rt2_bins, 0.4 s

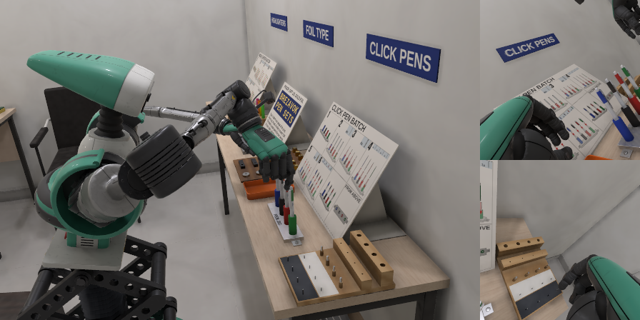R 484 -200 1017, 1 1 -100, 57 -82 0, 32, tips 15 14 124, 15 79 125, 7 43 74, -10 41 66, -22 39 60. L 502 195 939, 44 -52 -74, -56 48 -67, 8, tips 15 -35 125, 21 -58 125, 4 -59 126, -12 -59 122, -28 -61 110. Base. Camera 301 -1034 1446, 11 91 -40, 98 -16 -8

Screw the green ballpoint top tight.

0 108 101 138 127 130 128 170 128 128 128 128 128 128 128 128 128 128 128 128 128 128 128 128 128 128 128 128 128 233 128 128 128 128 128 128 128 128 128 128 128 128 128 128 128 128 128 128
